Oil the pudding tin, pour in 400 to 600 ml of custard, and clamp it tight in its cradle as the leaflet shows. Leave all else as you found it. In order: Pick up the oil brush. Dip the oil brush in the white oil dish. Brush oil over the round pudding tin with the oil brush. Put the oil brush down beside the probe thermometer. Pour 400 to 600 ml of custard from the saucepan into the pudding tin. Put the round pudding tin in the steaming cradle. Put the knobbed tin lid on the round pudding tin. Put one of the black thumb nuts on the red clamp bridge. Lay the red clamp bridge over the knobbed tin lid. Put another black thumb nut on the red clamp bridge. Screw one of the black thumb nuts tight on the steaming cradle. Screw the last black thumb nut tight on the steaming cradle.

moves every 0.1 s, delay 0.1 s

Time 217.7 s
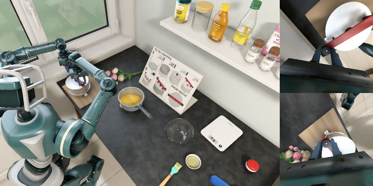C548 R407741483500600500406500466027e461694431 L377742517501600500490500401027e311686479

hold
R500500500500501500493 L500499501500501499495
R500500500500501500504
hold
hold
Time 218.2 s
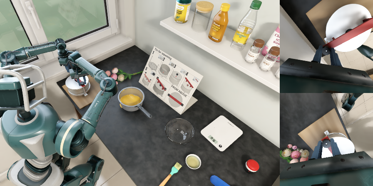C548 R407741483500600500407500464027e461694431 L377742517501600499492500400026e311687479

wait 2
R500500500500523500500 L500499501500523500500e501499500
R500500500500546500500 L500499500501546500500
R500500500500557500500 L500500500501558500500
R500500500500558500500 L500500500500558500500e502505502
R501500500499558500500 L500500500501558500500
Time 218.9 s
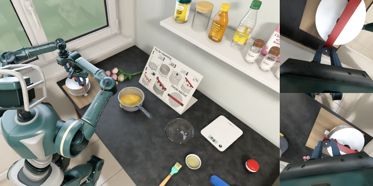C548 R407741483500600500403500524027e461693431 L377742517501600499436500424026e311688479

R501500500499559500500 L500500501501559500500
R501501500499558499500 L500500501501558500500
R501501500500558499500 L500500501501558500500e500503501
R501501500499558499500 L500500501501558500500
R501501500499558499500 L500500501501558500500
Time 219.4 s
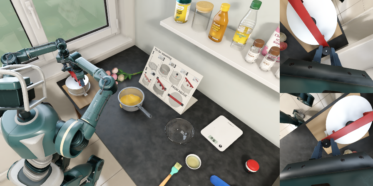C548 R407741483499600500473499596027e461690430 L377742517500600499402500517026e311691480

R501501499499558499500e497489497 L499500501501558500500e500504501
R501501499499559499500 L499500501501559500500
R501501499499558499500 L499500501501558500500
R501501499499558499500 L499500501501557500500e499502501
R501501499499559499500 L499500501501558500500
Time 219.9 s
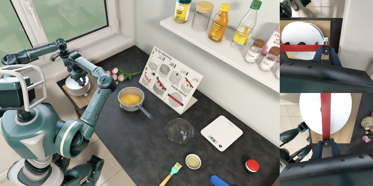C548 R407741483500600501568500573027e460685429 L377742517499600499464500593026e311693481

R501501499499558500500 L499500501501558500500
R501501499499558500500 L499500501501558500500e499504501
R501501499498558500500 L500500501501558500500
R501501499498558500500 L500500501501558500500
R500501499499557499500 L500500501501557500500e498502500
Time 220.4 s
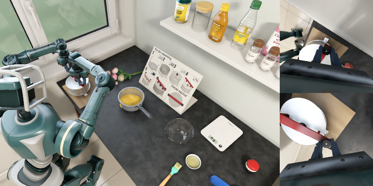C548 R407741483499600500597501478027e458680428 L377742517499600500563500578026e311695481

R500501499499558499500 L499500501501558500500
R500501499499559499500 L500500501501558500500
R500501499499558499500 L500500501502558499500e497502500
R501502499499558499500e490486496 L500500501501559499500
R501502499499558499500 L500500501501558499500
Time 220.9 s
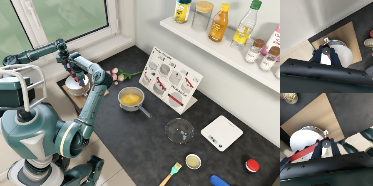C548 R407741483500600501530501405027e455675426 L377742517500600501599500486026e311697481

R501502499499554499510 L500500501501554500511
R501502499499535500500 L500500501501535500500
R500500500499514500500
hold
hold
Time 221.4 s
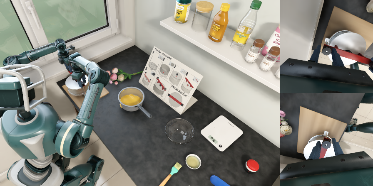C548 R408741483500600500469500405037e452670424 L377742517501600501572500431037e310698482

R500500500500500500500
hold
R500500500
hold
R500500500500496500500 L500500500500497500500
R500500500500477500500 L500500500499478500500e500496499
R500500500500456500500 L500500500499456500500
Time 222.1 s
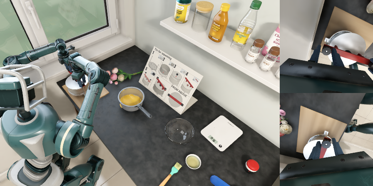C548 R408741483500600500473500404037e452670424 L377742517501600501575500434037e310698482

R500500500500444500500 L500500500500443500500
R500500500500442501500 L500500500500442500500e500496499
R500500500500441501500 L499500500500442500500
R500500500500442500500 L500499500500442500500
R500500500501442500500 L500500500500441500500e501496499
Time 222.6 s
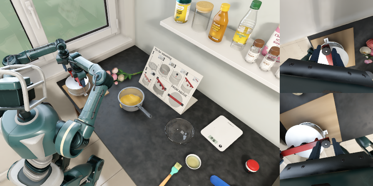C548 R408741483500600500566500425037e456676426 L377742517500600501596500527037e310696481

R500500500501442501500e505509503 L500500500500442499500
R500500500500441501500 L500500500500441499500
R499500500500442500500 L500500500499442500500
R500501500500442500500 L500501500499442500500e502496499
R500500500500441501500 L500500500499442500500
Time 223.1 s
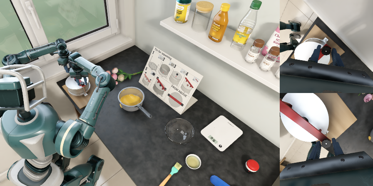C548 R407741483500600500598500519037e458682428 L377742517499600500526500597037e311695481

R500500500500442501500 L500499499500442500500
R500500500500443501500e502506502 L500500500500442500500e500496499
R500500500501441500500 L500500500500441500500
R500499500501442500500 L500500500499442499500
R500500500500442500500 L500500500499442499500e499494498
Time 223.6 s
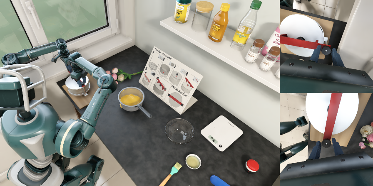C548 R407741483500600500533500594037e460686429 L377742517499600500429499571037e311692481

R500500500500442501500 L500500500500442500500
R500501500500442501500 L500499499500442500500
R500500500500442500500 L500500499499443500500
R499500500500443500500 L500500500499443499500e499494498
R500500500500442500500e500504501 L501500500500442500500
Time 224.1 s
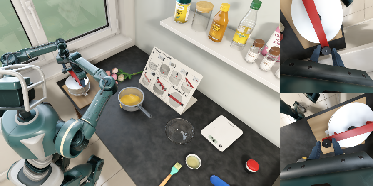C548 R407741483500600500435500576037e461691431 L377742517500600498403500475037e311690480

R501500500500442501500 L501500500500442500500
R500500500500442501500 L500500500500442500500
R500500501501442500500 L499500501500442500500e499494498
R500500500501445500485 L500500500500446500485
R500500500500464500500 L501500500500464499500
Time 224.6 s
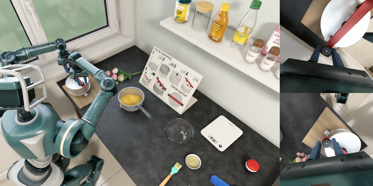C548 R408741483500600500401500484037e461694431 L376742517501600500472500404037e311687479

hold
hold
L500499501500500500500
R500500500500500500500 L500499501500500500493
R500500500500500500494 L500499501500500500504
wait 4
R500500500500523500500 L500500501500523500500
R500500500500546500500 L500500500500546500500e500503501
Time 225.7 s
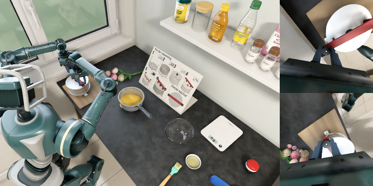C548 R408741483500600500407500463026e461695431 L377742517501600500493500400027e311686479

R500500500500558499500 L500500500500558500500
R500500500500559499500 L500500500500560500500
R500500500499559499500e498491498 L499500501501559500500e500505502
R500500500499559500500 L499500501501559500500
R501500500500559499500 L499500501501559500500
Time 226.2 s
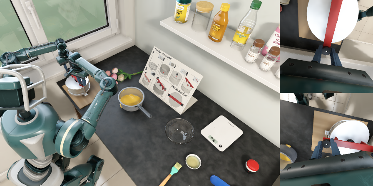C548 R407741483500600500415500553026e461692431 L377742517500600499416500446027e311689480

R501500500500557499500 L500500501501558500500e500504501
R501500500499558499500 L500500501501558500500
R501500500499559499500 L499500501501558500500
R501500499499559499500 L499500501501558500500e500504501
R501500499499559499500 L499500501501559500500
